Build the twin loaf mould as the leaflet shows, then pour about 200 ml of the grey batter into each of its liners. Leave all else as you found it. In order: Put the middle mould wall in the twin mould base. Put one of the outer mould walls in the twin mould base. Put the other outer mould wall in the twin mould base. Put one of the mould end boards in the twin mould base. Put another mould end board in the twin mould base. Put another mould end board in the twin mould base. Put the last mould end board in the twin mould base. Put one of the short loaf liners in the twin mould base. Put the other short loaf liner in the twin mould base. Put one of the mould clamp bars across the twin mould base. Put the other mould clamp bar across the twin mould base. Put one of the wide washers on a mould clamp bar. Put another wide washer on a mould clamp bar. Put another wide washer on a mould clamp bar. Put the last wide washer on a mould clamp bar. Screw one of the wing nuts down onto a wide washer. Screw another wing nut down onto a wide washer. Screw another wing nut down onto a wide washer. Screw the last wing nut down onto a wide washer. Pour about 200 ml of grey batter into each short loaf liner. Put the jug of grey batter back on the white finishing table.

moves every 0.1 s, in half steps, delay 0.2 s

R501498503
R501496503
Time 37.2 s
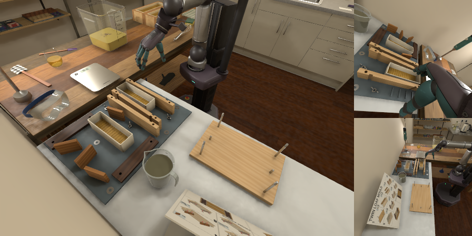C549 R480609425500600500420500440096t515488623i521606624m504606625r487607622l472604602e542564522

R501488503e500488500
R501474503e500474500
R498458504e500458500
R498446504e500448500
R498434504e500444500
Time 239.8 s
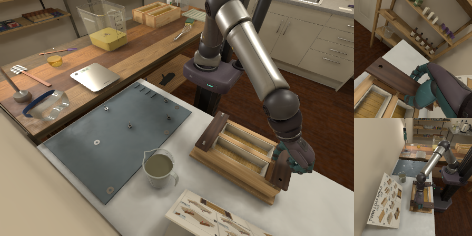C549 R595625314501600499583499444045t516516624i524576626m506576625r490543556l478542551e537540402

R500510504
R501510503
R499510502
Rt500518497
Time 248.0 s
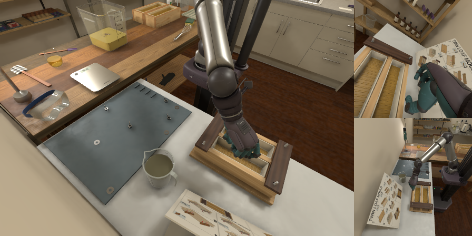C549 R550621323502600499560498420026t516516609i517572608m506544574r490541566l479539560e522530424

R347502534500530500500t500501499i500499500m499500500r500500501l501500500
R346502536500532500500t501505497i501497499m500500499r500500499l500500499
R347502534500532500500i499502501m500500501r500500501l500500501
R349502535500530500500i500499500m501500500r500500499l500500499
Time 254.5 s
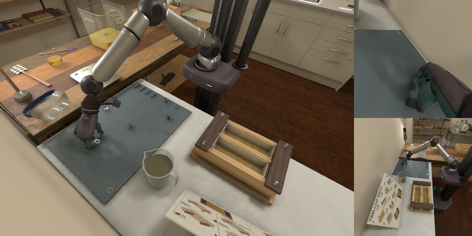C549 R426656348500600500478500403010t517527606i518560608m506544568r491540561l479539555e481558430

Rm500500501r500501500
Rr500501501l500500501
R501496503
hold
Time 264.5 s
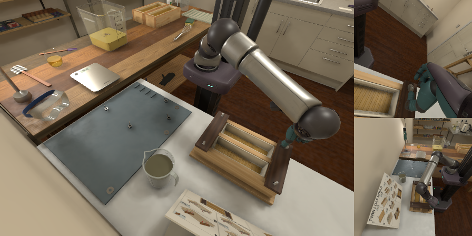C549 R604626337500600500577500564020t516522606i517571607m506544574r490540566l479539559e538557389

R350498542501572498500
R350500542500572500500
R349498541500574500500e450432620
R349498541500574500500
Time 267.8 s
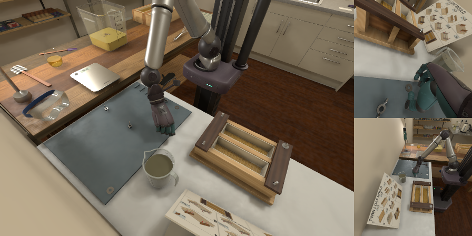C549 R498652363500600499546500411020t516522606i517571607m506544574r490540566l479539559e496536445

R497528501
R499524502
R499518502
hold
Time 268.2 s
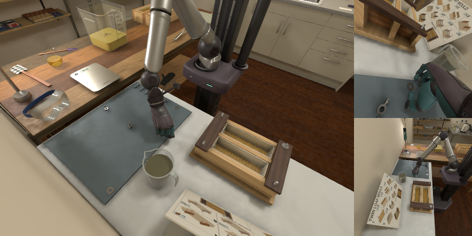C549 R497656363500600500545500411020t516522606i517571607m506544574r490540566l479539559e494538444

hold
R501502503
hold
Ri500501501
hold
Rt501505500i501496501
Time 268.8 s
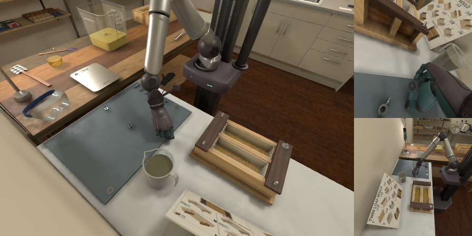C549 R497657363500600500545500411020t516522606i517571607m506544574r490540566l479539559e492540443

hold
Ri500495500
Rt500502500i500495500
hold
Rt500502500i500496501
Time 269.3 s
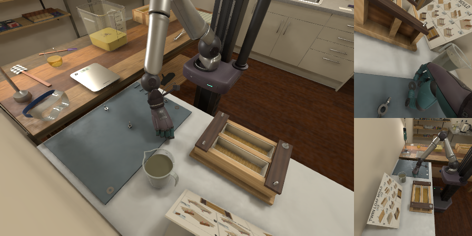C549 R497657363500600500545500411013t517527606i517567607m506544574r490540566l479539559e492540443

Rt500503500i500496501
Ri500496501
Rt500501500i500500501
Rt500501499i500498499m500500499
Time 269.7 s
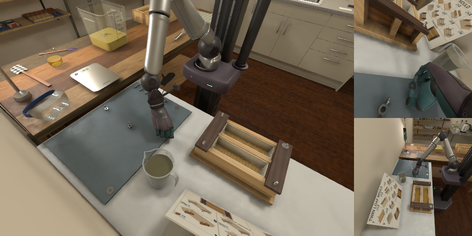C549 R497657363500600500545500411009t517529607i518563608m506544574r490540566l479539559e492540443

R499500502t501503498i501497498m500500497r500500497l500500498
R499496502l501500497
R499490502t501504499i501495499m500500497r500500497
R501482503t500503499m500500497r500500497l501500497
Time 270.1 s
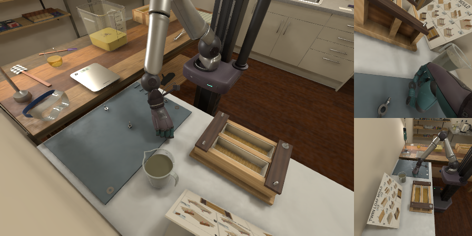C549 R497657363500600500545500411009t517529606i518563608m506544573r490540565l479539559e492540443

R501476503m500500497
R502474501m500500497r500500497l500500498
R502474501
Rm500500497r499501498l500501498
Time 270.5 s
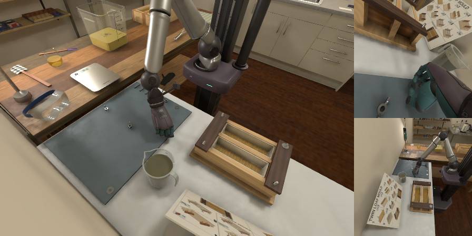C549 R497655363500600500545500411008t518530607i518562608m506544568r491540561l480539555e494538444

hold
R499494502
Rm500501499r500501499l500501499
hold
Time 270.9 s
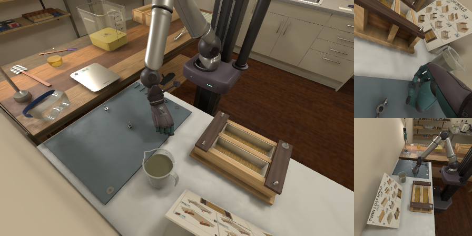C549 R497652363500600500545500411008t518530607i518562608m506544565r490540559l479540553e496536444

hold
R502466501i501495497r500501499l500501500
R504432500e549462512
R514394493500496500500e576446516
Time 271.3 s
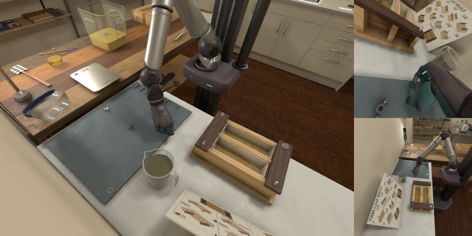C549 R497652363500600500545500411009t518530607i518562608m506545564r490541558l478541552e496536445

R526376485500494500500e586444517
R548376468500486500500e581454508
R570390451500480500500e568468494
R594420435501474498500
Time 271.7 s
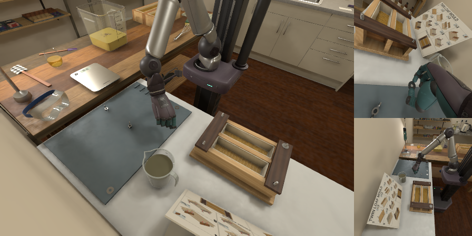C549 R500634360500600500548500412009t518530607i518562608m506545564r490542557l478541552e509527447

R610448423501470498500
R622472416500468500500
R625488413498466499500
R625494413498466499500
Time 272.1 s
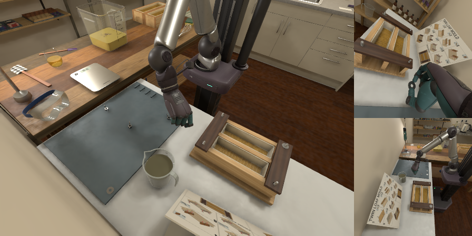C549 R516624349500600501560501420009t518530607i518562608m506545564r490542557l478541552e514526442

R625498413498464499500
R626498412498464499500
R628500412500466500500
R628500412500466500500
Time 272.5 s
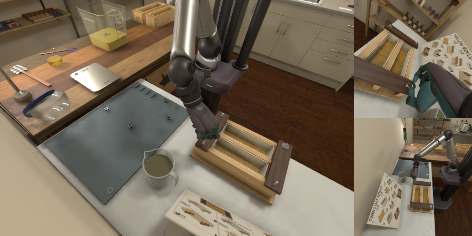C549 R533624337500600500573500432009t518530607i518562608m506545564r490542557l478541552e513529433

R627498414500466500500
R625498413498466499500
R625498413498466499500
R625498413498466499500
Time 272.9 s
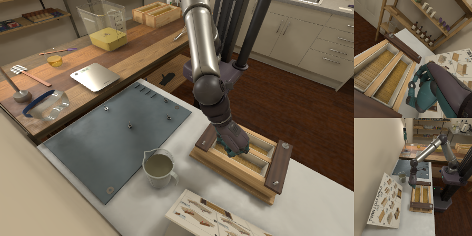C549 R555624321500600501586501449009t518530607i518562608m506545564r490542557l478541552e517539413

R625500413498466499500
R619502417498466499500
R609510426498470499500
R581524447498478499500
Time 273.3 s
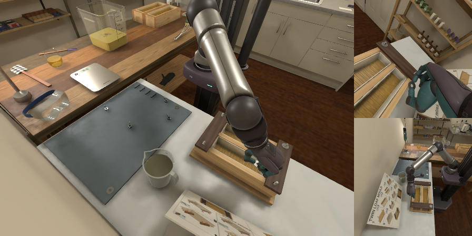C549 R575624307500600500594500465009t518530607i518562608m506545564r490542557l478541552e526551396

R551536467498486499500
R523532486
hold
hold
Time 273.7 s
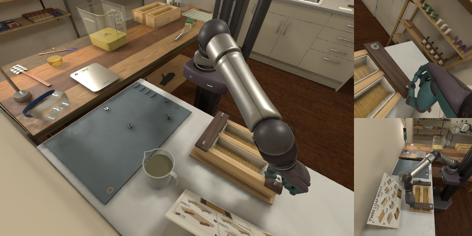C549 R585628299500600500597500475009t518530607i518562608m506545564r490542557l478541552e534561387

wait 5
R498496504
hold
hold
R498500504
R498504504
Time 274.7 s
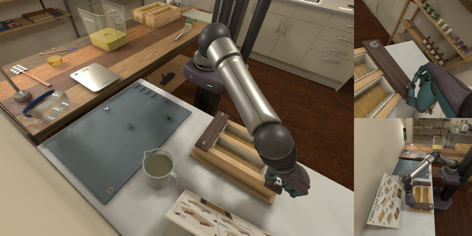C549 R585629299500600500597499475009t518530607i518562608m506545564r490542557l478541552e534562386

R498506504502500501500
R500508504
R501508503
R501506503
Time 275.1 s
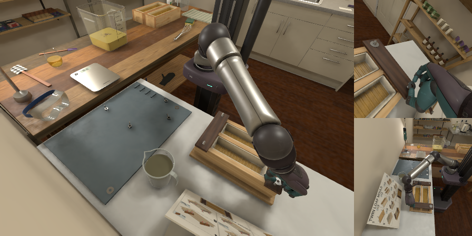C549 R585630299500600500597500475009t518530607i518562608m506545564r490542557l478541552e534562386

R499506502
R498504504
R498504504
hold
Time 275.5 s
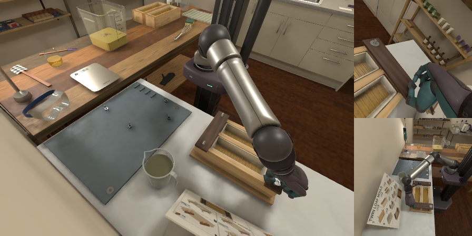C549 R585631299500600501597500475009t518530607i518562608m506545564r490542557l478541552e534563386

hold
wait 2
R500504504
R500510504
R498514504
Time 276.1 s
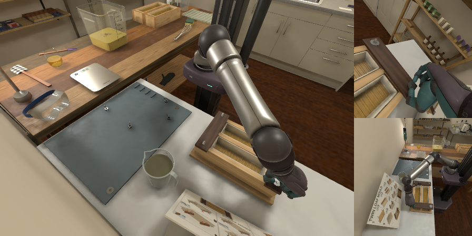C549 R585632299500600501597500475009t518530607i518562608m506545564r490542557l478541552e534563386

R498516504
R498512504
hold
hold
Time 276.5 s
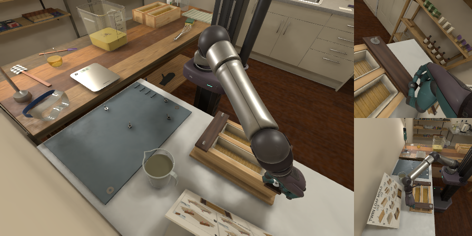C549 R585634299500600501597500475009t518530607i518562608m506545564r490542557l478541552e533564385

hold
hold
Rt500502499i500498499
Rt501500500i500499500
Rt500498500i500502500
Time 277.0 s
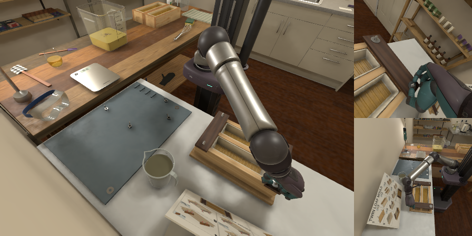C549 R585635299500600501597500475009t517530607i518563608m506545564r490542557l478541552e533564385

Rt500495502i500504500
Rt499492500i499509500m500499502r500500502l500500502
Rt499494499m500499505l500498504
Rm500499507r500499506l500499503
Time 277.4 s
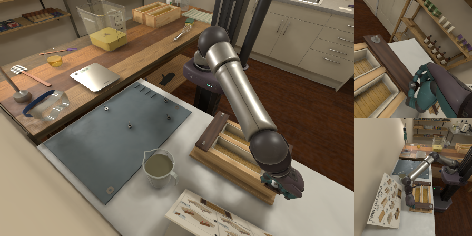C549 R585635299500600501597500475013t518527608i518566608m506545564r490542557l478542552e533564385

Rm500500506r500500504l501498503
Rm500500504r500500503l501499503
Rm500500503r500500502
Rl500500502
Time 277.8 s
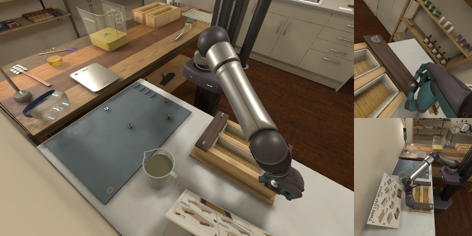C549 R585635299500600501597500475021t517522607i517572608m506543573r490541563l479539558e533564385

Rr500500502
Rr500499502
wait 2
R494466504498502499500
R484438508498506499500
R451426519498520499500
